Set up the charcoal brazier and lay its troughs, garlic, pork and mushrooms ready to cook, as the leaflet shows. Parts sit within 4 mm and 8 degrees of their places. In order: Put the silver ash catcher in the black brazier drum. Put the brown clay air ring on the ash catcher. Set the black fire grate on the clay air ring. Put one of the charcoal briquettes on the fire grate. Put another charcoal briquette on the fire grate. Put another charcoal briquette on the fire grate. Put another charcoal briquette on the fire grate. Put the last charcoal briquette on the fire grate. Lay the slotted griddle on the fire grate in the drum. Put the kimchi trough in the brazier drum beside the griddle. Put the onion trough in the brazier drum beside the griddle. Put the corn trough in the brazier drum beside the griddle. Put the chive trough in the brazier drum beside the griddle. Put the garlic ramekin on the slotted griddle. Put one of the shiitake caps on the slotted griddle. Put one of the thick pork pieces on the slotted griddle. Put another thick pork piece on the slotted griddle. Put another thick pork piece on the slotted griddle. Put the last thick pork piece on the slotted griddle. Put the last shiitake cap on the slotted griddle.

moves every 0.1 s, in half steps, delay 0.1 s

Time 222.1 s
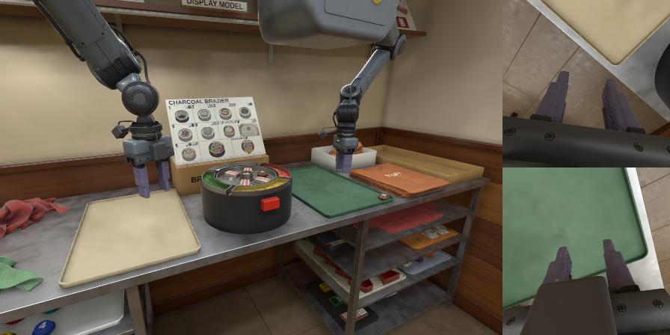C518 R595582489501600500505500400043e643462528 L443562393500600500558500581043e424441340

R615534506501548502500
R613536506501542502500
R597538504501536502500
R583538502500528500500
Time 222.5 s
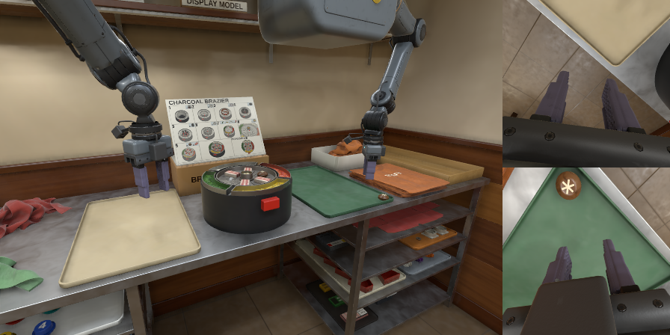C518 R620590490500600500472500404043e652457522 L443562393500600500558500581043e424441340

R560536503500520500500
R543534502500514500500e502518492
R524530500500508500500e502518492
R511522498500504500500
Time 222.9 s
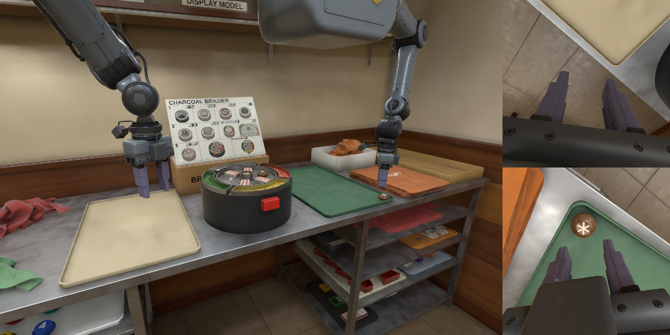C518 R630597491500600500461500408043e652459520 L443562393500600500558500581043e424441340

R501510502500502500500
hold
R501500502
hold
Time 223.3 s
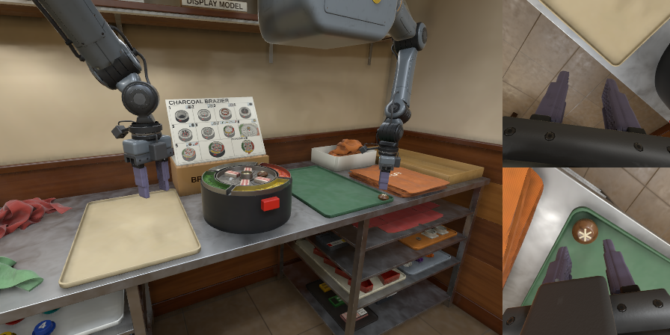C518 R631599491500600500460500408043e651461520 L443562393500600500558500581043e424441340

R499506498
R499532498500492500500
R499556498500484500500
R498556497500488500500
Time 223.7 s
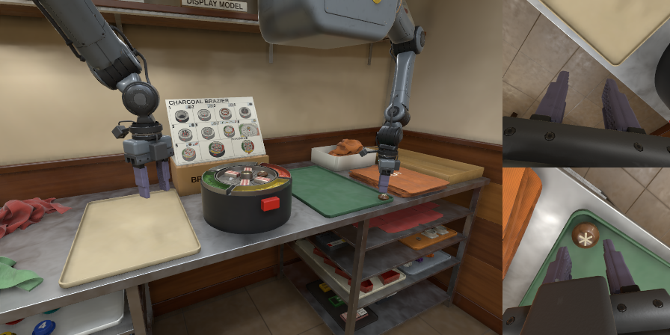C518 R630606491500600500465500406043e648468520 L443562393500600500558500581043e424441340

R501540497500494500500
R501520502
hold
hold
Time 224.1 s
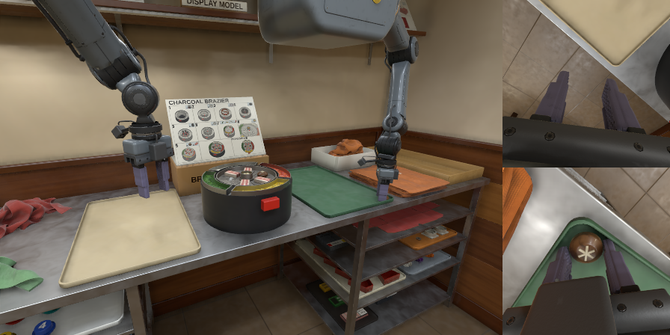C518 R630612490500600500468500405043e646473520 L443562393500600500558500581043e424441340

R500500500500500500490
hold
hold
hold
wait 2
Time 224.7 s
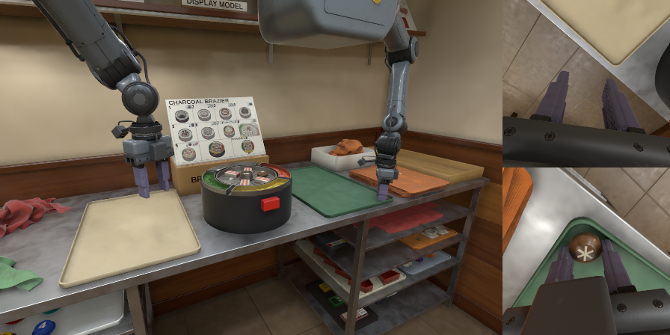C518 R630612491500600500468500405038e646473520 L443562393500600500558500581043e424441340

R500498500500500500494
hold
R500500500
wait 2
R492464498500498500500
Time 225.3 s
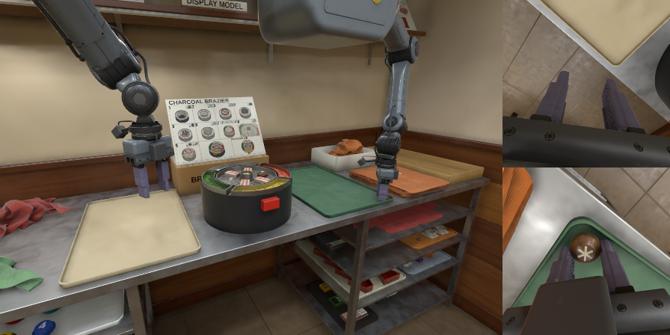C518 R630612490500600500468500405036e646472520 L443562393500600500558500581043e424441340

R478430496500494500500
R451420492500490500500
R419426484500486500500
R397436480500482500500
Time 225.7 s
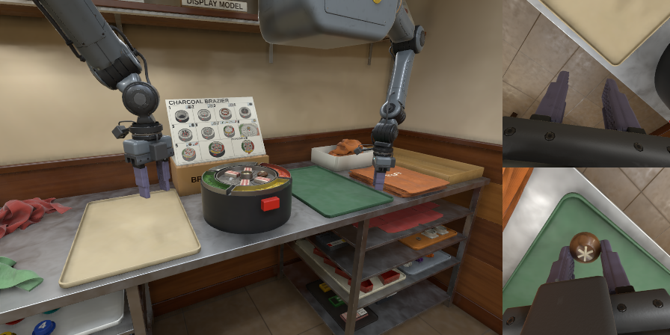C518 R620595488500600500475500403036e650462521 L443562393500600500558500581043e424441340

R392448479500480500500
R389456479500480500500e469526521
R387462475500478500500e454540529
R385466476500476500500
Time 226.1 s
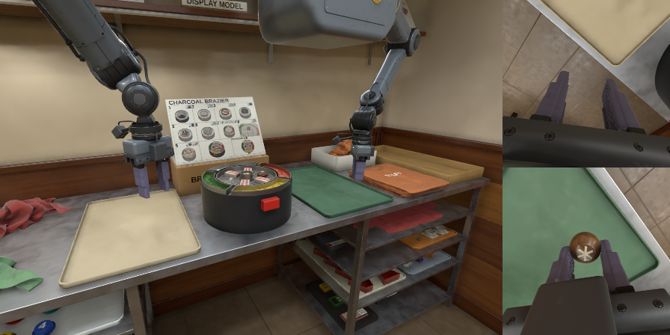C518 R595585484500600501491501400036e644467525 L443562393500600500558500581043e424441340

R385468476497476499500
R383470478497476499500
R384474479500474500500
R383476478502472499500
